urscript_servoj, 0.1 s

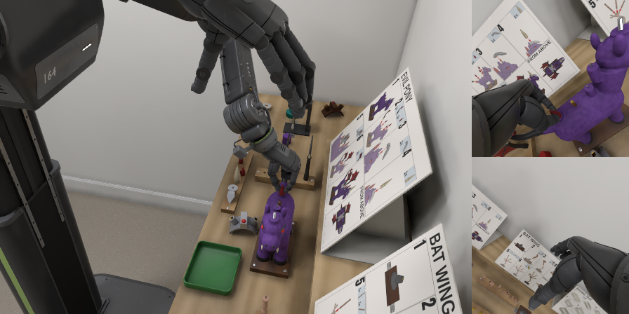R joints -15 134 31 114 106 -54 49, 488 -243 603, 0 0 -100, 100 0 0, 81, tips 13 -10 103, 18 89 104, 3 90 105, -11 90 102, -24 88 86. L joints 60 39 -100 100 18 -58 91, 507 123 158, 2 -4 -100, -100 -1 -2, 1, tips 12 -29 104, 14 -46 105, 6 -38 53, -8 -36 48, -18 -35 43. Torso joints 881. Base. Camera 555 -587 796, -17 77 -62, 97 23 2
servoj([-0.2556, 2.3451, 0.5397, 1.9853, 1.8435, -0.9507, 0.8602]) # right
rq_move(0) # right
set_thumb([0.013, -0.010, 0.103]) # right
set_index([0.018, 0.089, 0.104]) # right
set_middle([0.003, 0.090, 0.105]) # right
set_ring([-0.011, 0.090, 0.102]) # right
set_little([-0.024, 0.088, 0.086]) # right
servoj([1.0474, 0.6742, -1.7481, 1.7393, 0.3069, -1.0146, 1.5840]) # left
rq_move(253) # left
set_thumb([0.012, -0.029, 0.104]) # left
set_index([0.014, -0.046, 0.105]) # left
set_middle([0.006, -0.038, 0.053]) # left
set_ring([-0.008, -0.036, 0.048]) # left
set_little([-0.018, -0.035, 0.043]) # left
set_torso([0.881])
set_base([0.000, 0.000, 0.0000])

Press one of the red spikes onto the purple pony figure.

servoj([-0.2624, 2.3497, 0.5432, 1.9763, 1.8477, -0.9505, 0.8556]) # right
servoj([1.0322, 0.6624, -1.7528, 1.7095, 0.2966, -0.9973, 1.5881]) # left
rq_move(255) # left
set_thumb([0.016, -0.053, 0.093]) # left
set_index([0.019, -0.022, 0.092]) # left
set_torso([0.880])
